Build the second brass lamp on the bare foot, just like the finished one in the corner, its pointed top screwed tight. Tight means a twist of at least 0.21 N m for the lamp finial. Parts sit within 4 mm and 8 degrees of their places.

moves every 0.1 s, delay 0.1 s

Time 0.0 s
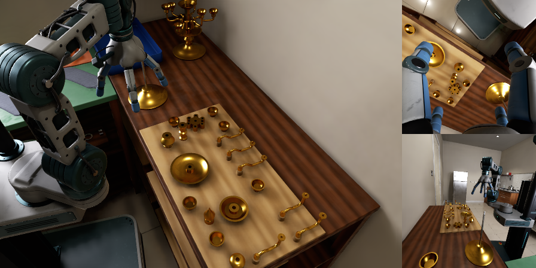C547 R449640430500600500476500597160t500407658i593500658m500593658r407500658e420583365

hold
R500497500
R500490500e500491500
R500482500e500482500
R500476500e500477500
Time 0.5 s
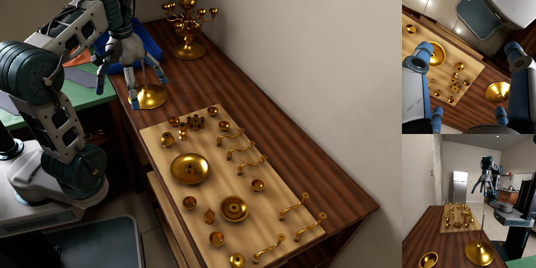C547 R449635430500600500476500597160t500407658i593500658m500593658r407500658e420580365

R500473500e500477500
R500474500e500477500
R500479500e500478500
R500486500e500482501
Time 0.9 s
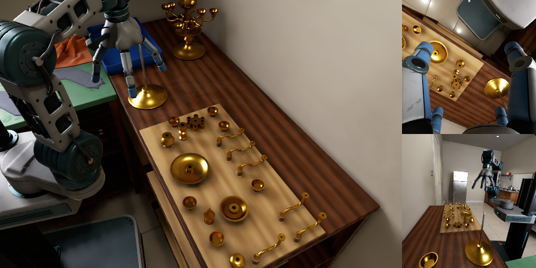C547 R449625430500600500476500597160t500407658i593500658m500593658r407500658e420570365

hold
hold
hold
hold
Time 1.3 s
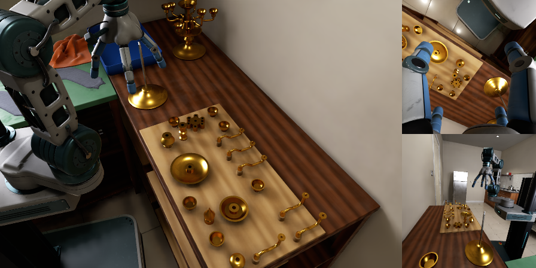C547 R449624430500600500476500597160t500407658i593500658m500593658r407500658e420568365

hold
B503500502
B514500509
B529500519
B541501528
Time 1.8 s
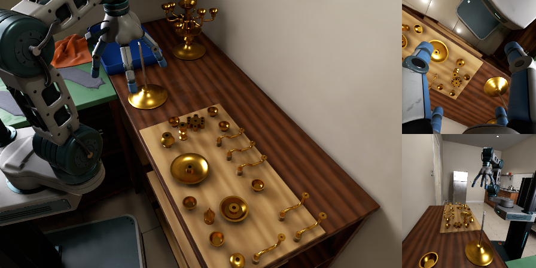C547 R453623433500600500473500596160t500407658i593500658m500593658r407500658e427568368

B544501531
B539501526
B527501517
B512500507
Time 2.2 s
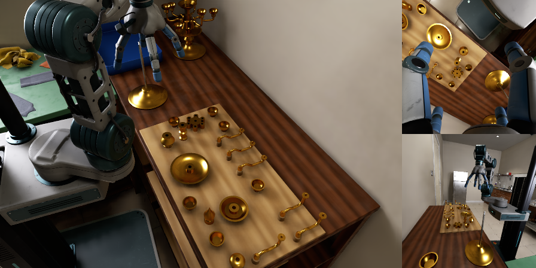C547 R464624444500600500466500594160t500407658i593500658m500593658r407500658e443568378

hold
hold
hold
hold
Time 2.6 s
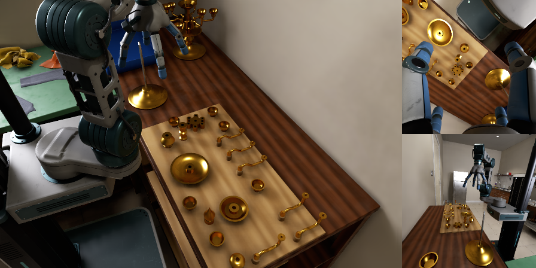C547 R465624445500600500465500594160t500407658i593500658m500593658r407500658e444568378

hold
hold
hold
hold
R502506501500500501500
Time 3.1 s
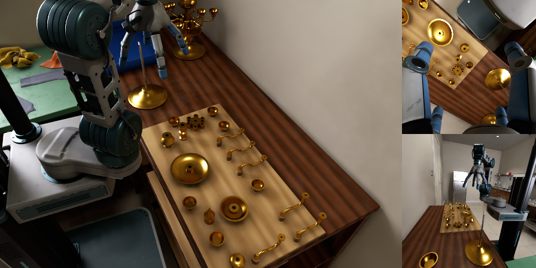C547 R465624445500600500465500594160t500407658i593500658m500593658r407500658e444568378

R507519502500501503500
R513536503501503506500
R517552500502504509500
R518564495505506512500
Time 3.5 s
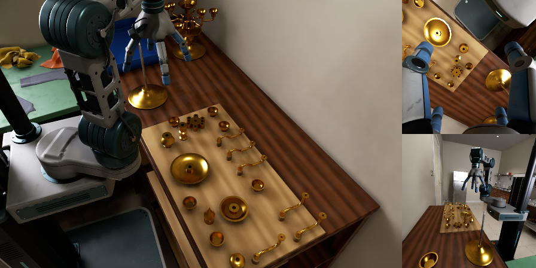C547 R469635446494600501468497595160t500407658i593500658m500593658r407500658e446568381

R517572489507509514500
R513574483509512515500e518503507
R507570478511515514500e519504503
R501560477512517512500e520505498
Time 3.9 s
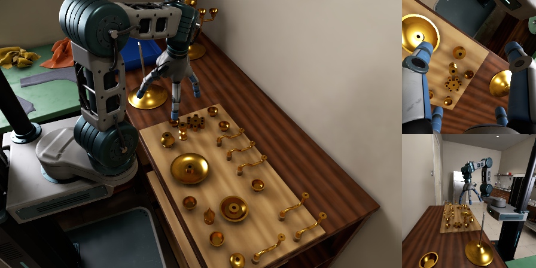C547 R474665441474596513484483597160t500407657i593500658m500593658r407500658e454569384

R497548477512518509500e520505494
R495536481510517507500e518505492
R495525486507514504500e513504492
R497514491505509502500e507502494
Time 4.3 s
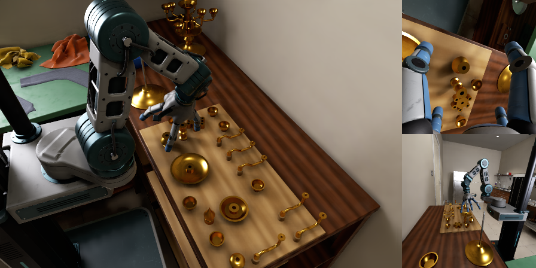C547 R473684433467588534510467594160t500407657i593500658m500593658r407500658e462572382

R498505496
hold
R500500500
hold
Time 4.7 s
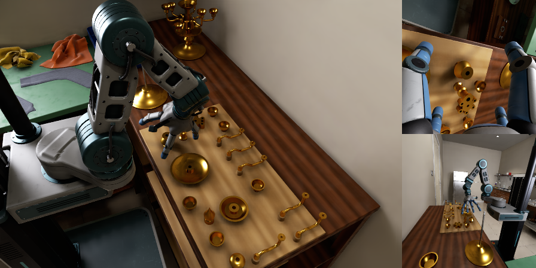C547 R472686432468586539516464592160t500407657i593500658m500593658r407500658e463572381

hold
R500501500t500509500i491500500m500491500r509500500
R500502500t500512500i488500500m500488500r512500500
R500502500t500511500i489500500m500489500r511500500
R500502500t500511499i490500499m500490499r510500499e502503497
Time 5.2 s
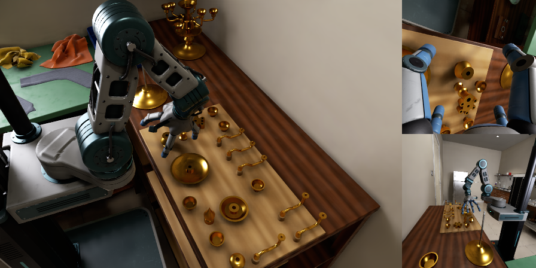C547 R472687432468587539516464592149t500417658i584500658m500584658r416500658e463572381

R500502500t500511500i489500500m500489500r511500500e502503496
R500502500t500511500i489500500m500489500r511500500e501503498
R500502501t500512500i489500500m500489500r511500500e501502499
R499504501t500512500i489500500m500489500r511500500e502503499
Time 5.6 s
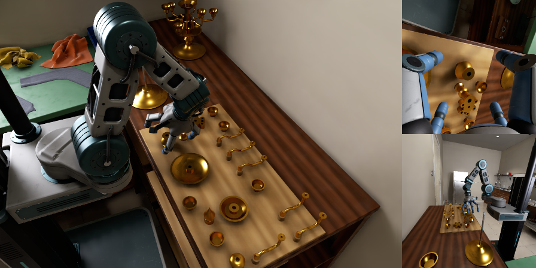C547 R472688432468587539516465592123t500430658i572500658m500572658r428500658e464573380

R499511500t500512500i489500500m500489500r511500500e507506502
R499519501t500512500i489500500m500489500r511500500e512510506
R497524504t500512500i489500500m500489500r511500500e515513510
R495525506t500512500i488500500m500488500r512500500
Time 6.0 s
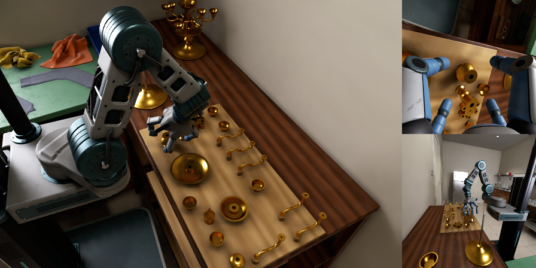C547 R471695433468586539516465592092t500447658i558500658m500558658r442500658e469577383

R494523508t500512500i488500500m500488500r512500500
R493519508t500505500i488500500m500488500r512500500
R495513506t500504500i494500500m500494500r506500500
R497508503i494500500m500494500r506500500
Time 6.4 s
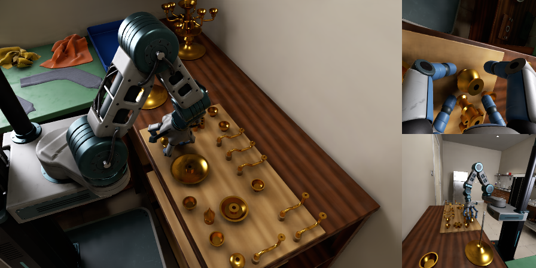C547 R469703436468586539516465592070t500457658i546500658m500546658r454500658e474582389

R499504502t500508498i491500497m500491497r509500497
Rt500514496i480500494m500480494r519500494
Rt500499500i499500500m500499500r500500501
Ri505500502m500505502r495500502
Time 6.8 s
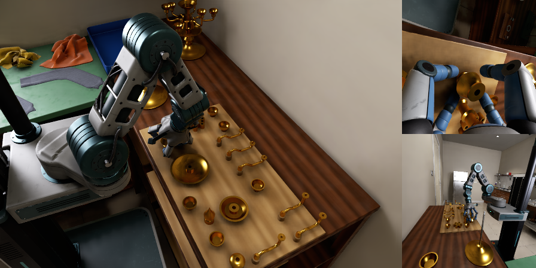C547 R469704436468587539516464592047t500467655i533500655m500533655r467500655e475582390

Rm500510503r490500503
Rm500505501r495500501
hold
Rt500503500i495500500m500495500r504500500
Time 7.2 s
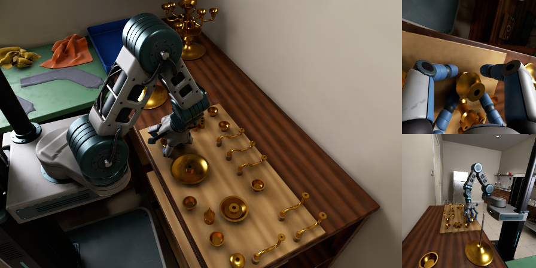C547 R469704436468587539516464592063t500460657i541500658m500542657r460500657e474582390

hold
Rt500504500i495500500r504500500
Rt500504500i495500500m500495500r504500500
R500497500i495500500m500495500r504500500
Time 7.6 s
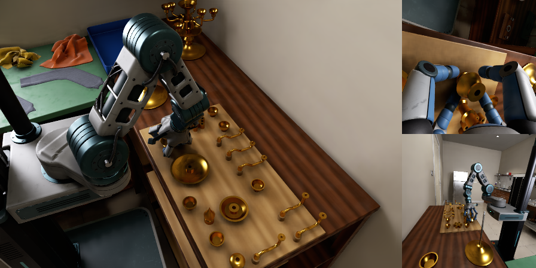C547 R469704436468587539516464592053t500464657i535500658m500536657r464500657e474582390

R500493500t500504500i495500500m500495500r504500500
R499486501t500504500i495500500m500495500r504500500
R498478504i495500500m500495500r499500500
R495471512500501500500t500499500i495500500m500495500
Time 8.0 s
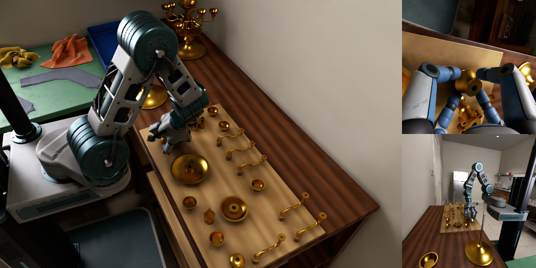C547 R468698437468587539516464592043t500468657i530500658m500530657r467500657e470579388

R491467523i495500500m500495500r499500500e474486495
R488465532500502500500i495500500m500495500
R486465537500503500500i495500500m500495500
R485466540i495500500m500495500
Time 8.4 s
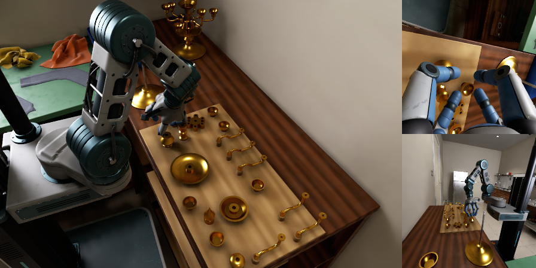C547 R464684449470587540519465592040t500466657i524500658m500524657r466500657e459573387

R485467541500502501500i495500500m500495500
R485467540500503500500i495500500m500495500
R485466539501503500500i495500500m500495500
R485466539501502500500i495500500m500495500
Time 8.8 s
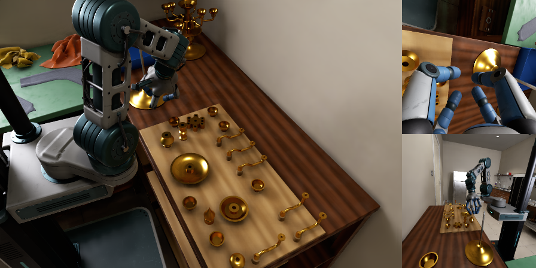C547 R458670466472587540522465591034t500466657i518500658m500519657r466500657e453570389

R485467540500502500500i495500500m500495500
R485467540500503500500i495500500m500495500
R484466540i495500500m500495500
R484466539501502501500i495500500m500495500
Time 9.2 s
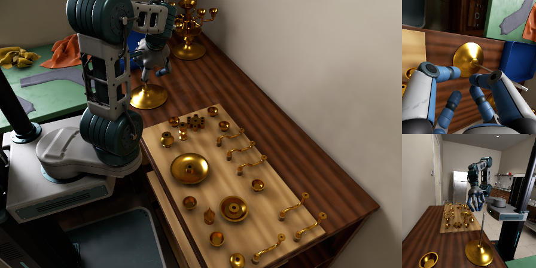C547 R451655483473587541525465590028t500466657i513500658m500513658r466500657e451569395

R485467540501503500500i494500500m500495500
R486467539501503500500i494500499m500494499
R485468538500502500500i497500499m500497499r501500500
R487472534500502500500t500513495i480500487m500480487r520500492
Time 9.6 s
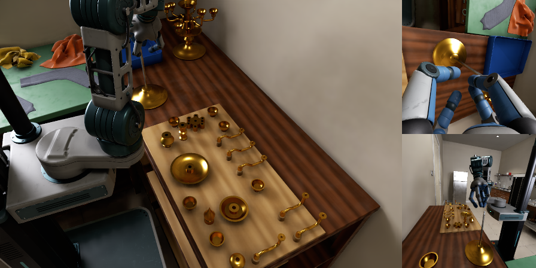C547 R445641499475587542529465589026t500466657i510500659m500511659r466500657e450569404

R489478529t500504500i495500498m500494498r504500500
R493488519501501500500t500502501i496500499m500495499r502500501
R497500509t500499503r498500504
R499505503t500502501r501500502
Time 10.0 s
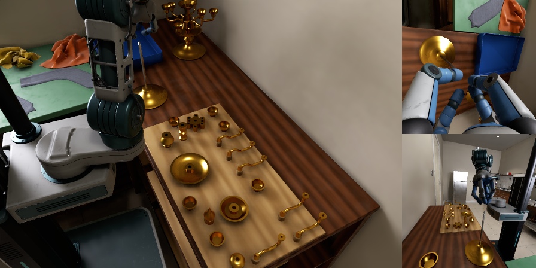C547 R442636508475587543530465589021t500471657i510500659m500511659r473500657e450570411

Rt500504500r504500500
Rt500505500r505500500
Rt500505500r505500500
Rt500505500r505500500
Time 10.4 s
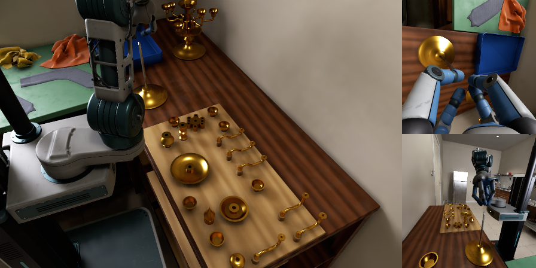C547 R442636508475587543530465588015t500476657i510500659m500511660r478500658e450570411

Rt500505500r505500500
Rt500505500r505500500
Rt500505500r505500500
Rt500505500r505500500
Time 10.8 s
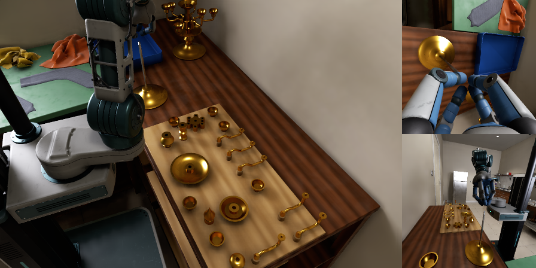C547 R442636508475587543530465588009t500483658i510500659m500511660r484500658e450570411

Rt500505500r505500500
Rt500505500r505500500
R500496500t500490500i514500498m500513498r490500500
R500490500t500482499i526500498m500525498r477500499
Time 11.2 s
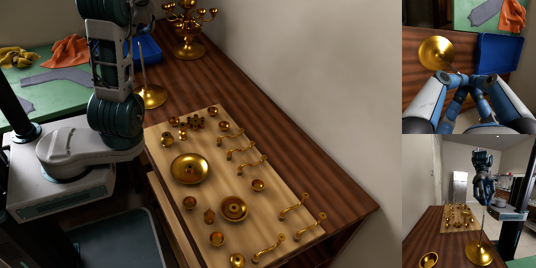C547 R442636508475587543530465588008t500485658i512500659m500512659r486500658e450570411

R503492493t500476499i529500498m500529498r472500499
R507503482500499500500t500481500i521500499
R512515470500498500500r489500500
R515525462500497500500
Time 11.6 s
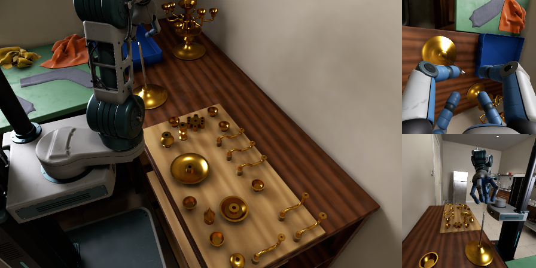C547 R444637502475587543529464589060t500460657i540500657m500540657r460500657e450569405

R517530459500497500500i502500500
R517532457500497500500
R517532456499497500500
R517532456499497500500
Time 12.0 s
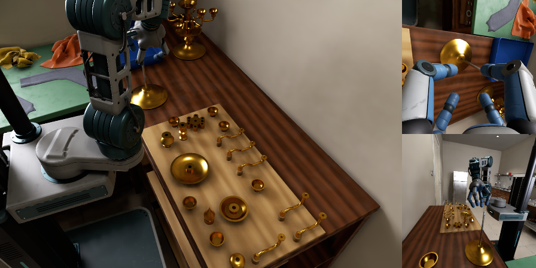C547 R451650484473587542525464590063t500459658i541500657m500541657r459500658e450568394

R518533457499497501500
R518533457499497501500
R518532457499497500500
R517532456500497500500e508505485
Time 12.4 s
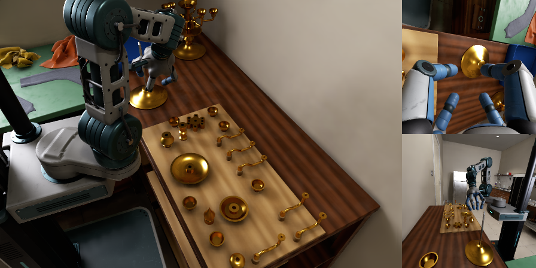C547 R460666463470587540521465591063t500459658i541500657m500541657r459500658e452569387

R517532456500497500500
R518532456499497500500
R518532458499498500500
R517533458499498500500
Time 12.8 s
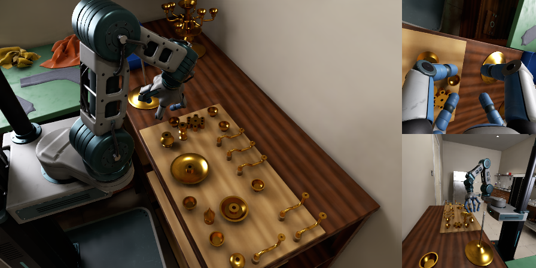C547 R466678447469586539518465592063t500459658i541500657m500541657r459500658e457571383

R516531461500498499500
R512529469500498499500
R508525480
R505520490499500500500
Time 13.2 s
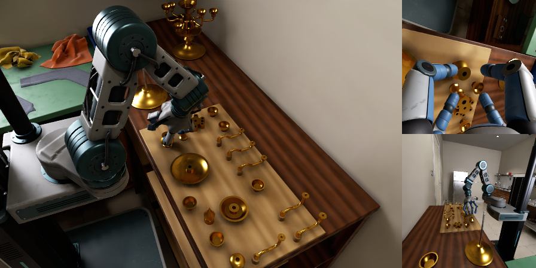C547 R471691433468586539515464592063t500459658i541500657m500541657r459500658e465576381

R502513496
R500506499
hold
hold
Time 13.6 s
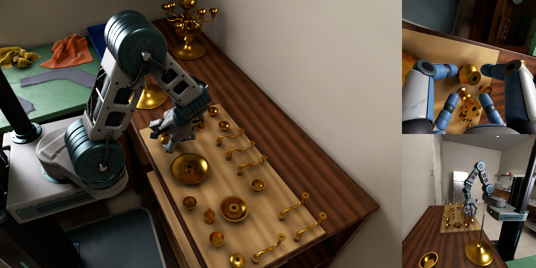C547 R472694432468587539515465592063t500459658i541500657m500541657r459500658e468577382

hold
R499504502
R497508504
R495513506
R494517507
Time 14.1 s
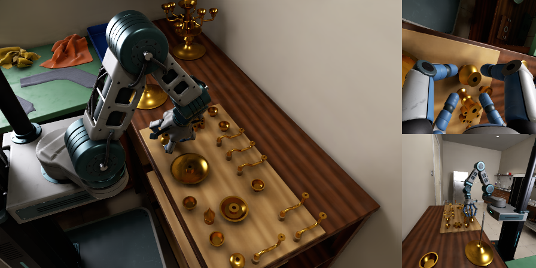C547 R471696433468587538515465592063t500459658i541500657m500541657r459500658e470579384

R494517507
R495514507
R496510504
R497507502
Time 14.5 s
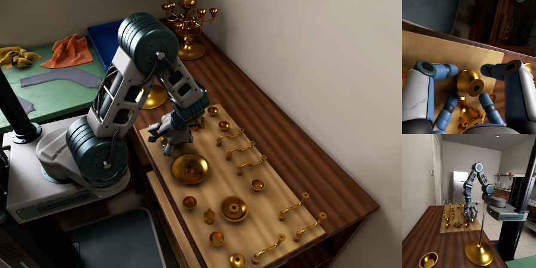C547 R469703436468587538515465592063t500459658i541500657m500541657r459500658e474582389

R499503501
hold
Rt500499500
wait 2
Rt500505500i495500500m500495500r505500500
hold
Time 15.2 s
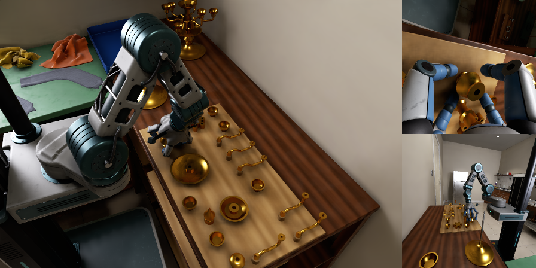C547 R468704437468587538515465592063t500459657i541500657m500541657r459500657e474582390

Ri495500500r505500500
Rt500505500i495500500m500495500r505500500
Rt500505500i495500500m500496500r505500500
Rt500505500i495500500m500496500r505500500
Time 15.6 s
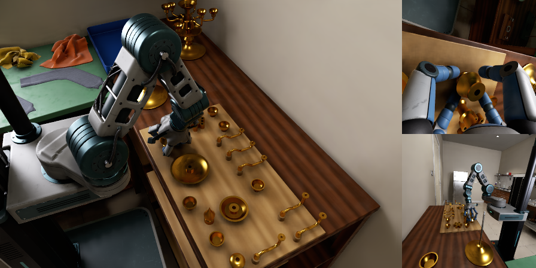C547 R468704437468587538515465592051t500466657i535500657m500535657r465500657e474583390

Rt500505500i495500500m500496500r505500500
Rt500505500i495500500m500496500r505500500
Rt500499500i498500500m500501500r500500499
R499497500t500511495i483500493m500482493r518500493
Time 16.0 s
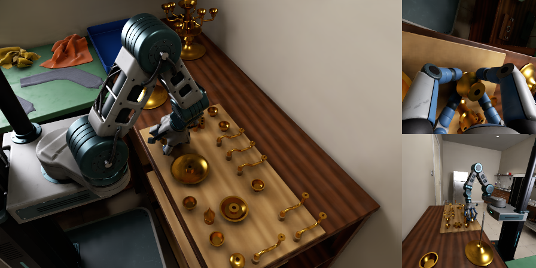C547 R468704437468587538515465592045t500469658i531500658m500533658r469500658e474583390

R499495501t500523488i466500481m500465481r535500481
R500492501t500531482i456500470m500455470r546500469
R500490500m500457471
R500492500t500529484
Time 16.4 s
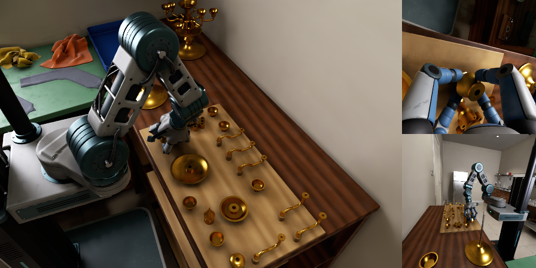C547 R468701437468587538515465592039t500472656i528500657m500530656r470500657e472581389

R500495499m500457472
hold
hold
hold
R500495500
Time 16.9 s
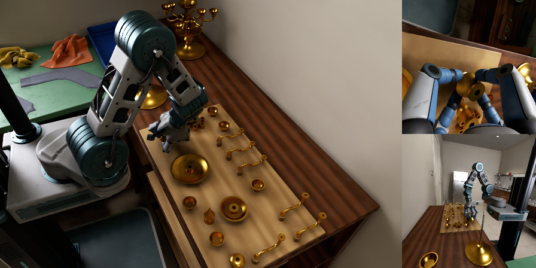C547 R468700437468587538515465592039t500472656i528500657m500530656r470500657e471580388

R500489500
R500480500
R499472502
R496465511500501500500
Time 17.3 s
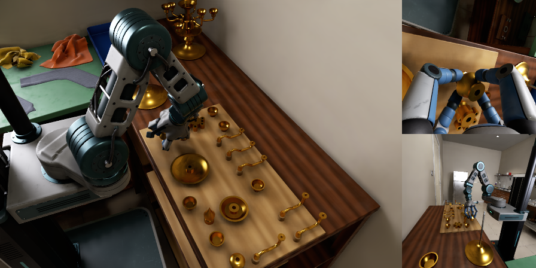C547 R468693437468587538515465592039t500472656i528500657m500530656r470500657e466576385

R492461520500503500500
R488463531500505500500
R485466537500507500500
R484467541500507500500
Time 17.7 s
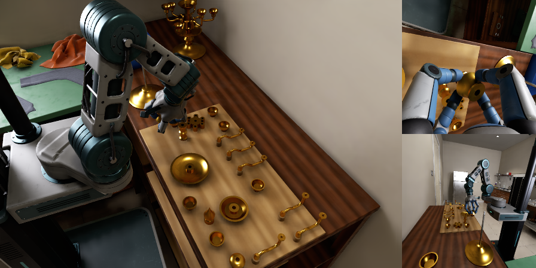C547 R464678449472587540522465591039t500472656i528500656m500530656r470500657e455570383

R484467541500507500500
R484468541500508500500
R484468541500508500500
R484468541500507500500
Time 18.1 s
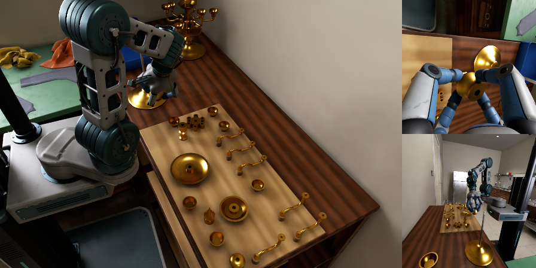C547 R458666464476587542531466589039t500472656i528500656m500530656r470500657e449568385

R484467541501507500500t500528485m499457472r545500469
R485467541501508500500m499457472
R484467540501508500500m499457472
R483468540501507500500m499457472
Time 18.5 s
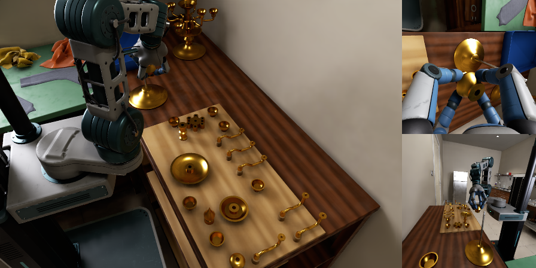C547 R451653482481588544540466585038t500472656i528500656m500529656r470500657e447568391

R484468540501507500500m498457472
R485469539501507501500m498457472
R486471537501507501500m498457472
R488476532501505500500m498457472r546500468
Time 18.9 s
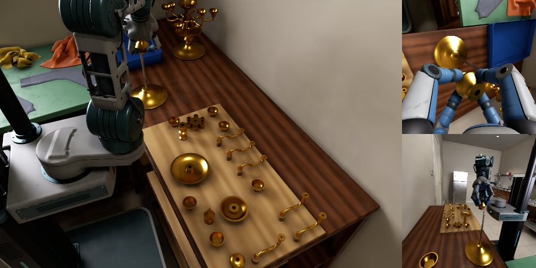C547 R445640499485587546549466580038t500472656i528500656m500529656r470500657e447568400

R490483525m498457472
R494494514501501500500m498457472
R498503505m498457472
Rm498457472
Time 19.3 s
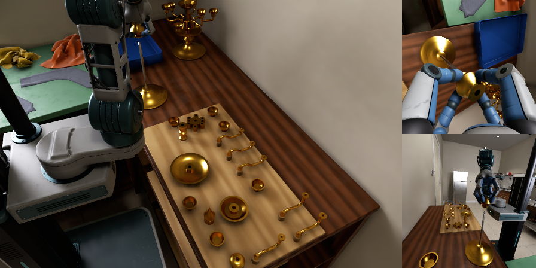C547 R441635508487587547552466578038t500472656i528500656m500529656r470500657e446568406

Rm498457472
Rm498457472
R500499499m498457472
Rm498457472
R500500499501500499500i458499472m498457472r546499468
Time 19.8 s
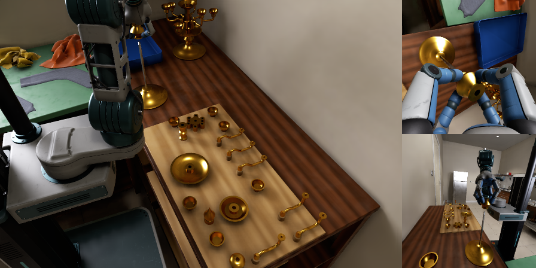C547 R441636508487587548552465578038t500472656i528500656m500529656r470500657e446568406

R500502499502500499500i458499472m498457472r546499468
R499503499503500499500i458499472m497457472r546499468
R499504499503500499500i458499472m497457472r546499468
R499504499503500499500i458499472m497457472r546499468
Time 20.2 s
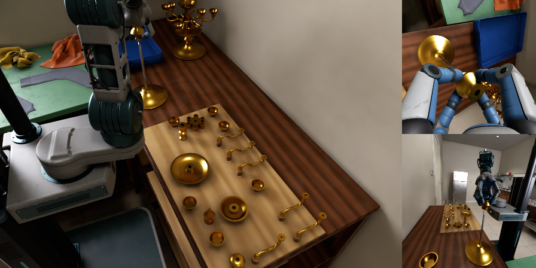C547 R441637508488586550552462577038t500472656i528500656m500529656r470500657e446568404

R500504499i458499472m497457472r546499468
R500504499502500500500i458499472m497457472r546499468
R500504499502500500500i458499472m497457472
R500504499i458499472m497457472
